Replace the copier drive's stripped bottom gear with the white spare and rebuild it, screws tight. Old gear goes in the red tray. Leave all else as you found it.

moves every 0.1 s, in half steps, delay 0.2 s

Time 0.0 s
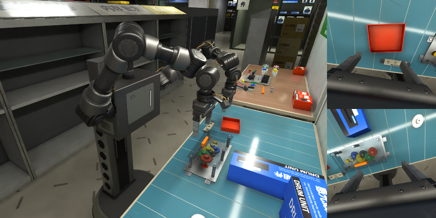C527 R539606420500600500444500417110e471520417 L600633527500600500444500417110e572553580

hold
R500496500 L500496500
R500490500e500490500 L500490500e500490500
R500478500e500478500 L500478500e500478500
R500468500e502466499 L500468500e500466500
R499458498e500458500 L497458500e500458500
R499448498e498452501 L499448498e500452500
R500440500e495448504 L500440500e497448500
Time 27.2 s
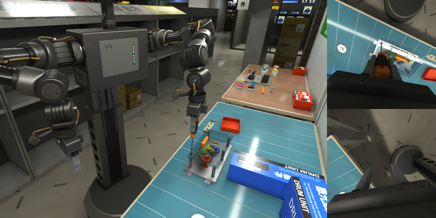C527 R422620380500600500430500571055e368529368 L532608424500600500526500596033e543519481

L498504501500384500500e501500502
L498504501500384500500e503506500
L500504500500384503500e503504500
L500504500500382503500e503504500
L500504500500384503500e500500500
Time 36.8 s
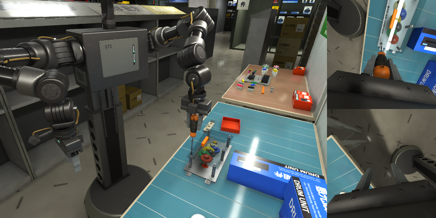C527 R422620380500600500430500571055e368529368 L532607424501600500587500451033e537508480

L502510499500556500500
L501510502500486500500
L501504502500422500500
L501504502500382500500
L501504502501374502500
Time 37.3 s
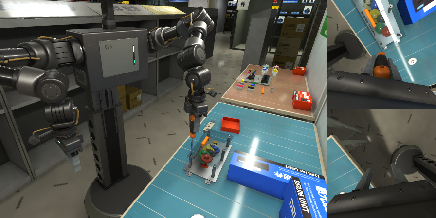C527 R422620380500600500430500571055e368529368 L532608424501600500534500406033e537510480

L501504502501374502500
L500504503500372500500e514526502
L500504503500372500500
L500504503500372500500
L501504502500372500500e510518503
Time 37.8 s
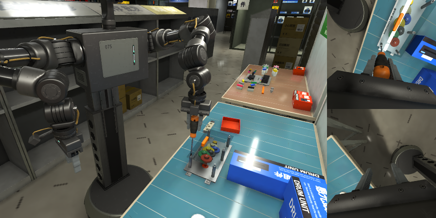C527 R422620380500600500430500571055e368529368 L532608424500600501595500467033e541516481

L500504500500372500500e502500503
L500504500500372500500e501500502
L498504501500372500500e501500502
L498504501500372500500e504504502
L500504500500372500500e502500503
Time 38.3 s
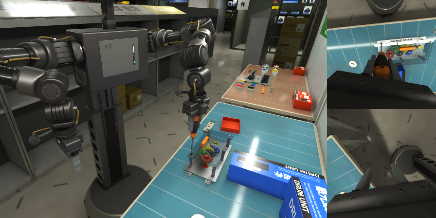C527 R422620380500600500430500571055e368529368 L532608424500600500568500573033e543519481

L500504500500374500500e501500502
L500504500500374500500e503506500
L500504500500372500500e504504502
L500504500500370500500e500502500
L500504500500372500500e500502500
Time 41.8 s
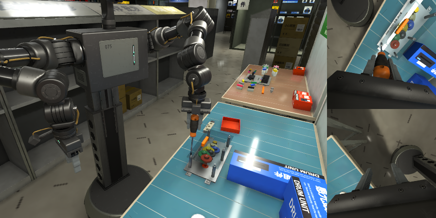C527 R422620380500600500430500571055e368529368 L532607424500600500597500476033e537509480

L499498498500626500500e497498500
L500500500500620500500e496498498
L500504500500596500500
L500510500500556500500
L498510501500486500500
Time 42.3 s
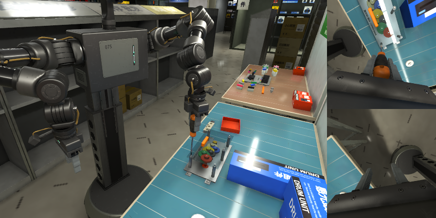C527 R422620380500600500430500571055e368529368 L532607424501600500538500408033e537508480

L500504500500422500500
L501504502500384500500
L501504502500376503500
L501504502498372501500
L501504502498372501500
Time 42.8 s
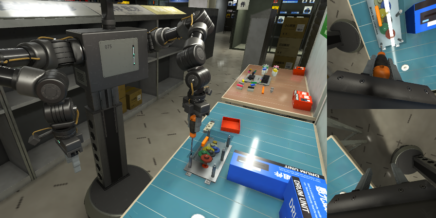C527 R422620380500600500430500571055e368529368 L532608424501600501562500422033e538511480

L501504502500372500500e514528502
L501504502500372500500
L500504500500372500500e508518501
L498504501500372500500e508510504
L500504503500372500500e504504502
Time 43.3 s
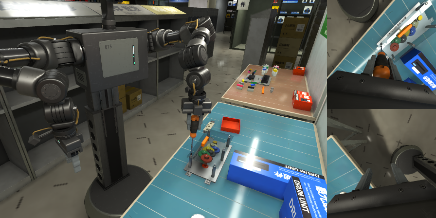C527 R422620380500600500430500571055e368529368 L532608424500600501599500514033e542518481

L498504501500374500500e504506502
L500504500500372500500e504506502
L500504500500372500500e501500502
L500504500500372500500e502500503
L498504501500372500500e502500503
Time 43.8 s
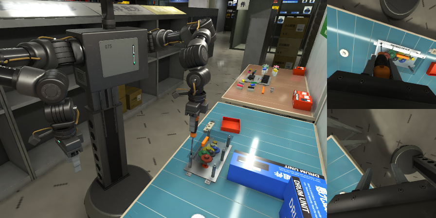C527 R422620380500600500430500571055e368529368 L532608424500600500537500593033e543519481

L500504500500372500500e504506502
L500504500500374500500e503506500
L500504500501372502500e501500502
L501504502500372500500e501500502
L500504500500374500500e501500502
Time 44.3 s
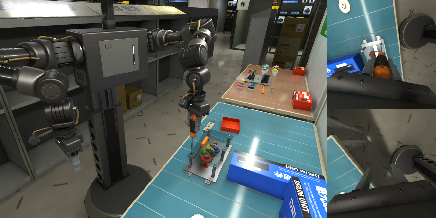C527 R422620380500600500430500571055e368529368 L532608424500600500438500578033e543519482

L500504500500380500500
L500504500501418502500
hold
hold
L500504503500498500500
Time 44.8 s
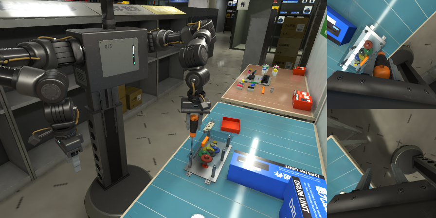C527 R422620380500600500430500571055e368529368 L531607424500600500400500503033e543520481

hold
hold
hold
L501498502
L501492502501506502500e497486502
L501492502501544502500
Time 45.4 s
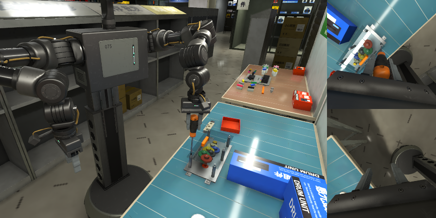C527 R422620380500600500430500571055e368529368 L531607424501600499400501502033e543520482

L498494501500590500500
L498498501500616500500
L500498500500624500500e486466501
L501500502500624500500
L501498502500626500500
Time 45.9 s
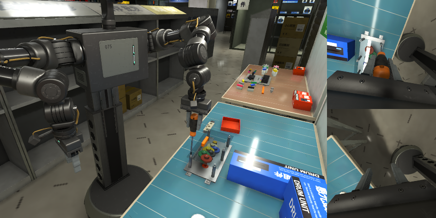C527 R422620380500600500430500571055e368529368 L531607424500600500418500557033e542516482

L501498502500624500500
L501498502498624501500
L500500500498626501500e489484498
L500500500500624500500e494494499
L502500499499624498500e499502498
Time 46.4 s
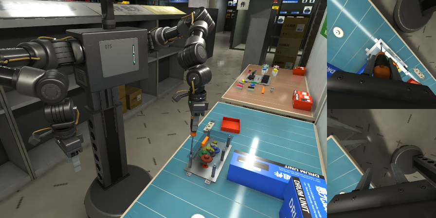C527 R422620380500600500430500571055e368529368 L532606424499600500508500600033e538509481

L502498499499624498500e500500500
L501500502500626500500e499500498
L501498502500626500500e498500497
L500498500500624500500e497496500
L500498500500624500500e497498500
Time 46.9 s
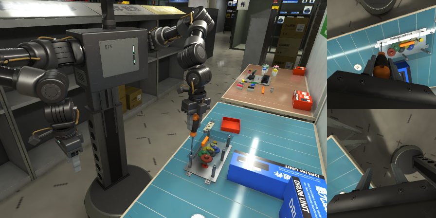C527 R422620380500600500430500571055e368529368 L532607424500600501591500542033e537509481

L500500500500624500500e499500498
L499500498500626500500e502504499
L500500500500624500500e499500498
L500500500500626500500e500500500
L500498500500626500500e500498500
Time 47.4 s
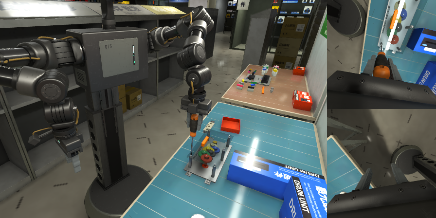C527 R422620380500600500430500571055e368529368 L532606424501600500582500443033e537508480

L499498498500620500500
L498504501500594500500
L498510501500556500500
L498510501500486500500
L500506500500424500500
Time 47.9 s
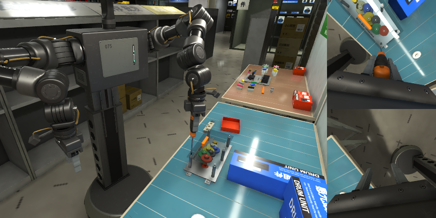C527 R422620380500600500430500571055e368529368 L532607424501600500504500400033e536507480

L501504502500384500500
L503504500500374503500
L501504502500372503500
L501504502498372501500
L500504503500372500500
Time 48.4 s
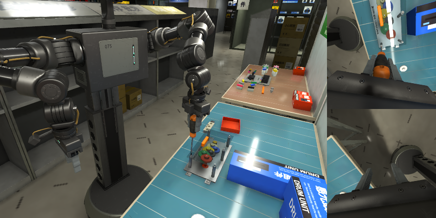C527 R422620380500600500430500571055e368529368 L532607424501600501567500426033e538511480

L501504502500370500500
L501504502498370501500
L501504502498372501500e510516503
L501504502498372501500e504504502
L500504500500374500500e498496501
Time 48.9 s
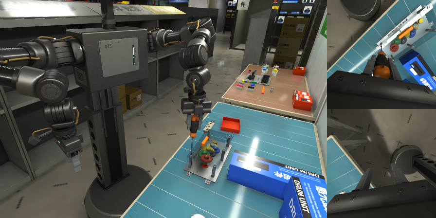C527 R422620380500600500430500571055e368529368 L532607424500600500598499521033e542519481

L498504501500372500500e501500502
L498504501500372500500e503506500
L500504500500372500500e504506502
L500504500500372503500e503506500
L501504502500372503500e504502502
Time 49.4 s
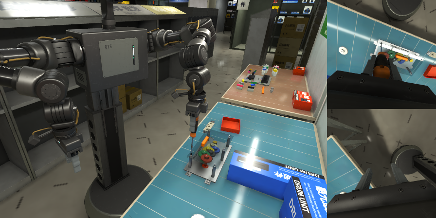C527 R422620380500600500430500571055e368529368 L532607424500600500541500591033e543519482

L498504501500372500500e502498503
L498504501500372500500e503504500
L498504501500372500500e500500500
L500504500501372502500e503508500
L500504500500380503500e500500500
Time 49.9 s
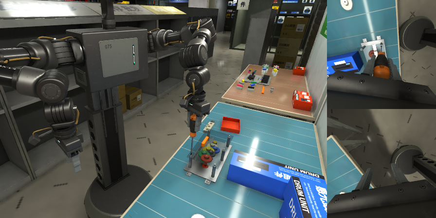C527 R422620380500600500430500571055e368529368 L532607424500600499441501581033e543519482

L500504500501420502500
L500504500500464500500
hold
hold
L501504502
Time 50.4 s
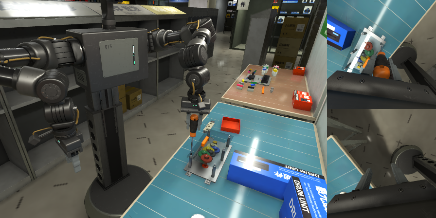C527 R422620380500600500430500571055e368529368 L531607424500600500402501517033e543519481

L501502502
L501496502
L501492502501512502500
L501492502501554502500
L498496501500596500500
L498498501499618498500e487470500
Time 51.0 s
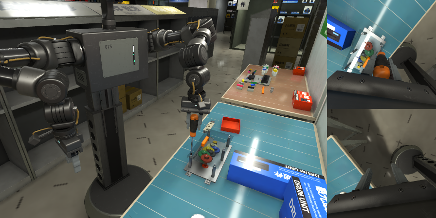C527 R422620380500600500430500571055e368529368 L532607424500600500402500519033e543518482

L498498501500624500500
L501498502500626500500
L503500500500626500500e484472499
L503500500500626500500
L500498500500626500500e486480498
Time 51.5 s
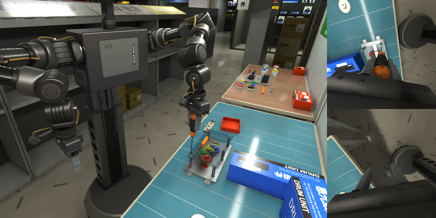C527 R422620380500600500430500571055e368529368 L531606424500600500455500589033e540512481

L500498500500624500500e494494499
L500498500500624500500
L503500500500626500500e497496500
L500498500500626500500e500500500
L500500500500624500500e504506499
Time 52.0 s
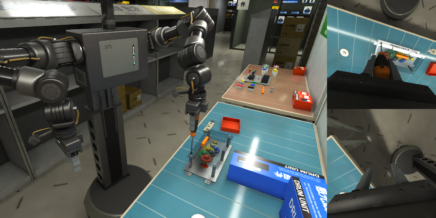C527 R422620380500600500430500571055e368529368 L532606424500600501555500584033e537508481

L500500500500624500500e500502500
L500500500500626500500e500500500
L500500500500626500500e500502500
L500498500500624500500
L500498500500624500500e496496498
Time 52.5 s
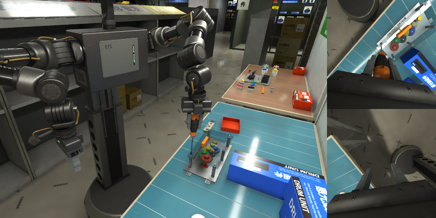C527 R422620380500600500430500571055e368529368 L532607424500600501600500494033e537509481

L500498500500626500500e503502500
L500500500500626500500e506506501
L500500500501624502500e500500500
L500500500500616500500
L498506501500588500500
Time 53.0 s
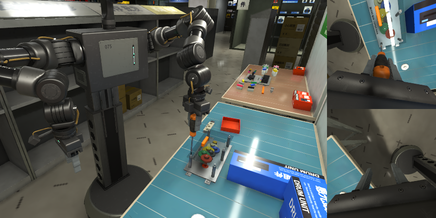C527 R422620380500600500430500571055e368529368 L532606424501600500544500410033e537508481

L498510501
L498508501500472500500
L500504500500414500500
L500504500501380502500
L503504500500372503500
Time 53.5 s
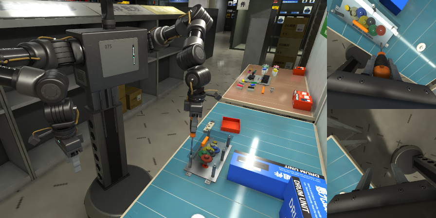C527 R422620380500600500430500571055e368529368 L532607424501600500493500400033e536507480

L501504502498372501500
L501504502498372501500
L500504503500372500500e514528502
L501504502500372500500
L501504502500372500500
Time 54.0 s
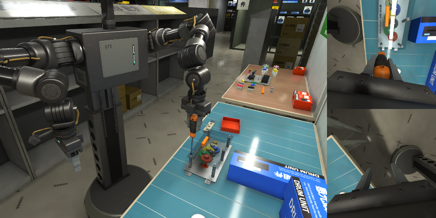C527 R422620380500600500430500571055e368529368 L532607424501600500581500441033e540515481

L501504502500372503500e510514503
L500504503498374501500
L500504503500372500500e503504500
L498504501500372500500e500500500
L500504500501372502500
